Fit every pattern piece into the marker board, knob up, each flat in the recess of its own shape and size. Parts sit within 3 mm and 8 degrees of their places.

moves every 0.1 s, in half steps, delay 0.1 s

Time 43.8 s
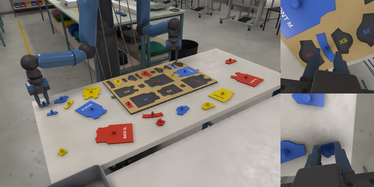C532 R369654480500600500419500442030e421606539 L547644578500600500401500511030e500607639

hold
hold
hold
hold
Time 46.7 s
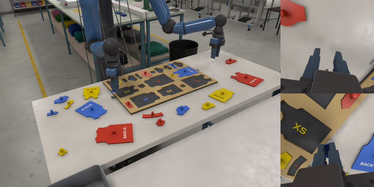C532 R466644497499600499481499402011e426607562 L620644586499600500430499429030e547596615

R584500566500478497500 L568500508501474499500
R583500570500476497500 L568500508500474497500
R578500575501476499500 L565498508499478499500
R574500579501478499500 L556498507500482500500
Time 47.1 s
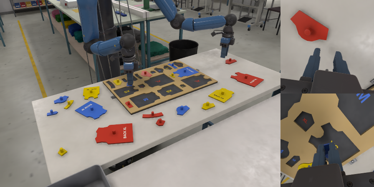C532 R484644512499600499499499400011e423607559 L635644588499600500445500417030e560588613

R571500581501478499500 L541498505501486499500
R567500585501476499500 L524498502500490497500
R564500588501476499500 L511498500
R560500590503476500500 L501500501500500500500
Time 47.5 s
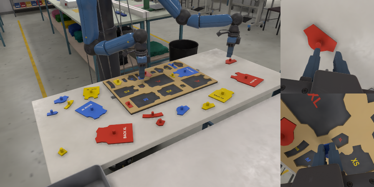C532 R499644531500600499517499401011e426607554 L642644589500600500451500413030e565583612

R555500594503476500500
R552500594501478499500
R548500589501480499500
R540502580503480500500
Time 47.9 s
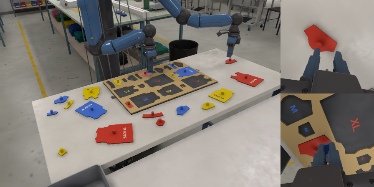C532 R510644551500600499534499406011e434607552 L642644589500600500451500413030e565583612

R528506559503486500500
R517514536501492499500 L499498499
R508526517
R503530506
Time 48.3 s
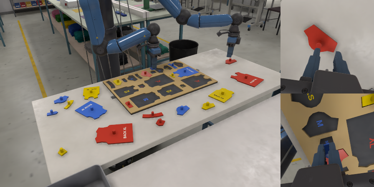C532 R515647560500600500540500409011e437607553 L642644589500600500451500413030e565583612

R500520500
hold
hold
hold
R499502499500498500500
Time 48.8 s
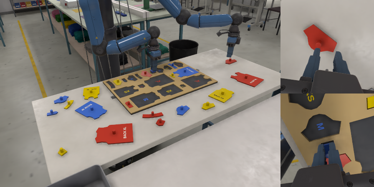C532 R515650560500600500540500409011e437607553 L641644589500600500451500413030e565583612

R499506499
R500510500500498500500
R500512500
R500510500
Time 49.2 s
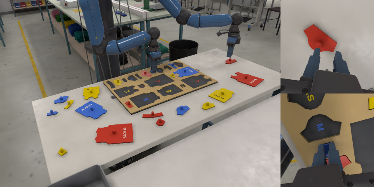C532 R515652560500600500542500409011e436607553 L641644588500600500451500413030e565583612

R500504500500500500519
R500502500
hold
hold
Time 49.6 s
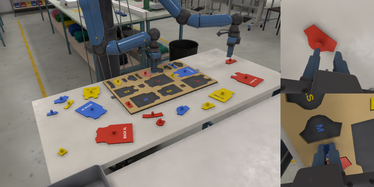C532 R515653560500600500542500409016e436607553 L641644589500600500451500413030e565583612

hold
hold
R500496500 L501500501
R499480501 L508500509
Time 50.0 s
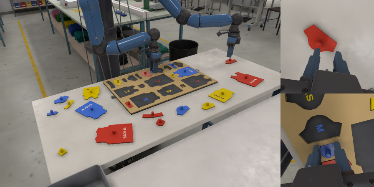C532 R515653560500600500542500409030e436607553 L642644589500600500451500413030e565583612

R499464499 L515500513
R496460487500502500500 L518512516
R491462473500504500500 L516526517
R482476449500506500500 L510518510
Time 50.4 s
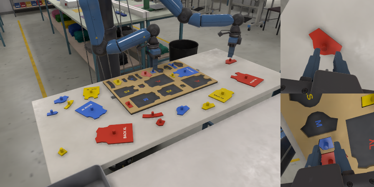C532 R514644557500600500541500409030e437607552 L645647592500600500451500413030e569581613

R473492424499510501500 L504504502
R465500410499512501500
R463500400500512500500
R463500397500514500500
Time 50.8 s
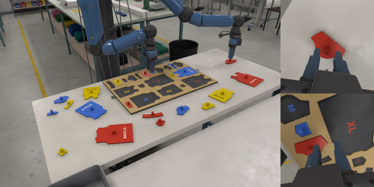C532 R507643538500600501533501406030e432608552 L646648592500600500451500413030e569580613

R465500398497514500500
R465500398497512500500
R463500397499512501500
R462500396499514501500
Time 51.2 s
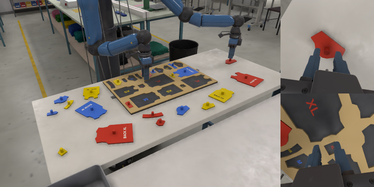C532 R499643516500600501523501403030e432608553 L646648592500600500451500413030e569580613

R463500397497514500500
R463500397497512500500
R463500397499512501500
R465500396499514501500
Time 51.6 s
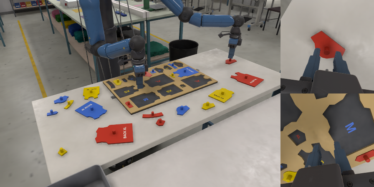C532 R491643493500600501513501401030e437607548 L646648592500600500451500413030e569580613

R465500396499514501500
R465498396499512501500
R463498397497512500500
R463500397497514500500
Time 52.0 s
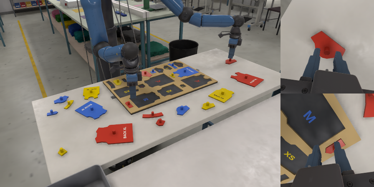C532 R483643470500600500504500400030e442606536 L646648592500600500451500413030e569580613

R465500396499514501500
R465498396500514500500
R463498397500512500500
R463498397499512501500
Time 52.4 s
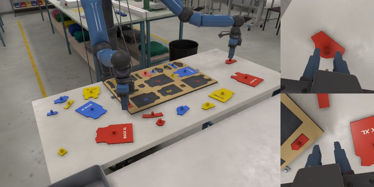C532 R475643448500600501493501400030e445601520 L646648592500600500451500413030e569580613

R465498398497514500500
R467498404497512500500
R471502417499510501500
R479514440499508501500
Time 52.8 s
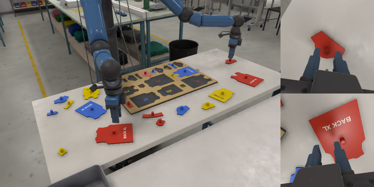C532 R467644427500600501484500401030e446592503 L646648592500600500451500413030e569580613

R487524463
R495516483499502499500
hold
hold
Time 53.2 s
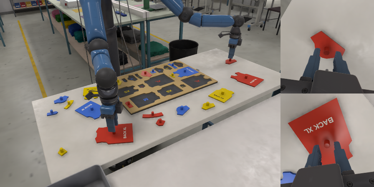C532 R465647422500600500482500402030e446589499 L646648592500600500451500413030e569580613

hold
R500512503 L499512501
R500526503 L498524504
R499530501 L500526503
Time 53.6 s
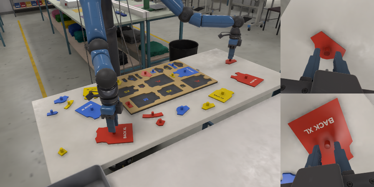C532 R465650422500600500482500402030e446590500 L645650593500600500451500413030e569580613

R500526500 L500522500
R500518500 L500516500
R500510500 L500510500
hold
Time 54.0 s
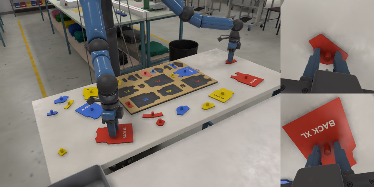C532 R465654422500600500482500402030e446590499 L646654593500600500451500413030e570579613

hold
R500498500500500500470 L500498500500500500470
L500500500
hold
hold
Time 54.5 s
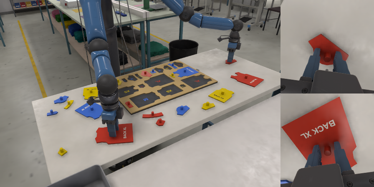C532 R465654422500600500482500402020e446589499 L646655593500600500451500413030e570579613

hold
hold
R499496501 L500494500
R499476501 L499476501
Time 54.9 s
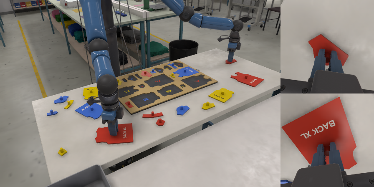C532 R465654422500600500482500402013e446590500 L646654593500600500451500413013e570579613

R500456503 L499456501
R505452511 L490452501500504500500
R512458524500498500500 L479460501500510500500
R523474545500494500500 L462478497500520500500
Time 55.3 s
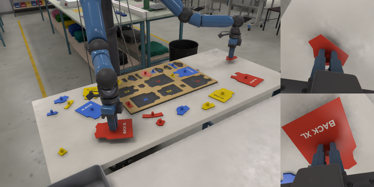C532 R466646424500600500482500402013e446591502 L644646592500600500449500414013e566583614

R531492565500492500500 L449492496499528501500
R537500578500490500500 L438500495499532501500
R541500585501490501500 L432500495500536500500
R544500588501490501500 L429500495501538501500
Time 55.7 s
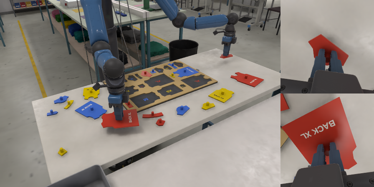C532 R474644439500600499489499401013e447598515 L632644591500600500432500427013e554592616

R543500586501490499500 L428500494501538501500
R543500586501490499500 L428500494500536500500
R543500586500490500500 L429500495500536500500
R543500586500490500500 L429500495499538501500
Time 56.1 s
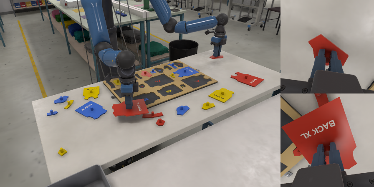C532 R483644458500600499496499400013e446603528 L617644590501600500414501450013e541600618

R543498586501490499500 L429500495500538503500
R543498586501490499500 L429500495501536501500
R543500586501490499500 L429500495500536500500
R543500586501490501500 L431500494500538500500
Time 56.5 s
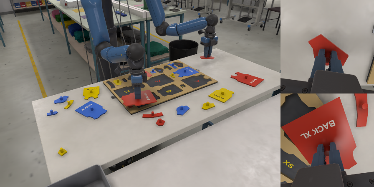C532 R493644477500600499504499400013e444606539 L601644589500600500403500477013e528604621

R544500588501490501500 L429500495500538500500
R544500588501490499500 L429500495499536501500
R543500586501490499500 L431500494499536501500
R543500586501490499500 L431500494501538501500
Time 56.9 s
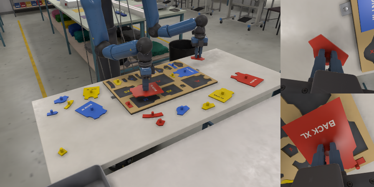C532 R503644497499600499512500401013e442607545 L585644588500600500400500505013e516607625

R543500586501490499500 L429500495501538501500
R544500588500490500500 L429500495499538501500
R544498585500490500500 L431500494499536501500
R541498579501490499500 L435500495500534500500
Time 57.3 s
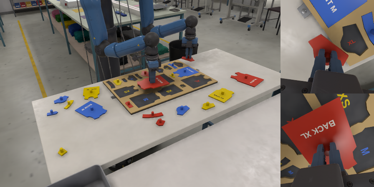C532 R512644516499600499520499402013e442607548 L570644586500600500406500534013e506608631

R536500570501492499500 L442500497500530500500
R528506550501494499500 L459506497499522501500
R517514530 L476514498499512501500
R510526513 L487526498500506500500
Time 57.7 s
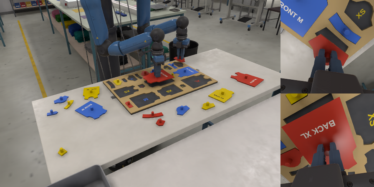C532 R519645530500600499525499403013e444607549 L559645586500600500415500552013e500607636

R503532503 L496532498
R500520500500498500500 L500520500
hold
R500498500500500500500 L500500500
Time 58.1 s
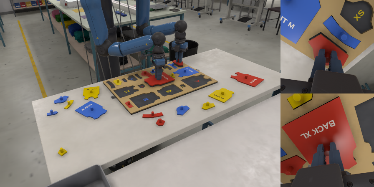C532 R520650531500600500526500403013e443607549 L558650585500600500416500554013e499607637

hold
hold
R500502500 L501502499
R500504500 L503506500
R499508499 L501510501
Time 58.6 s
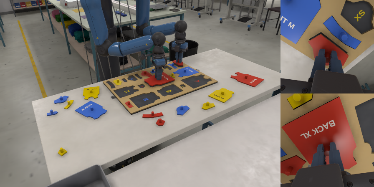C532 R520651531500600500526500403013e443607549 L558650585500600500416500554013e499607637

R499508499 L500512500
R500506500 L500510500
R500506500500500500517 L500506500500498500517
L500504500
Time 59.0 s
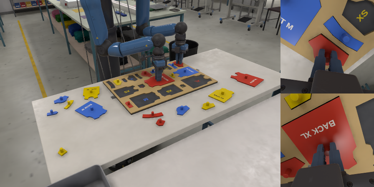C532 R519652530500600500526500403013e443607550 L558653585500600500415500553013e499607637

hold
hold
hold
hold
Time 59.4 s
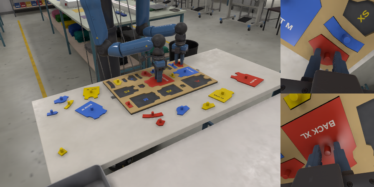C532 R520653530500600500526500403030e443607550 L558653585500600500415500553030e499607637

R500496500 L500496500
R500482500 L500482500
R500466500 L500466500
R499460501 L500460500
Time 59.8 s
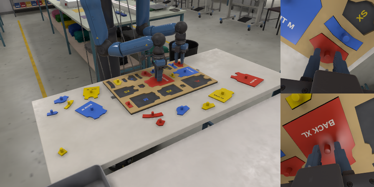C532 R520649530500600500526500403030e444607549 L558649585500600500415500553030e499607637

R500462500 L500462500
R500476500 L500476500
hold
hold
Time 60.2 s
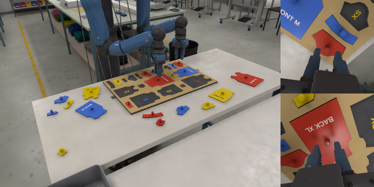C532 R519644530500600500526500403030e445607549 L558644585500600500415500553030e500607636

hold
B500497496
B502489485
B503478469
B504467454
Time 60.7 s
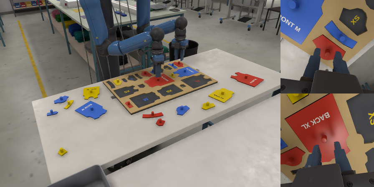C532 R514643525499600499521499402030e440607546 L555644578500600499418500557030e499607630

B504459443
B505454436
B504452433
B504454435
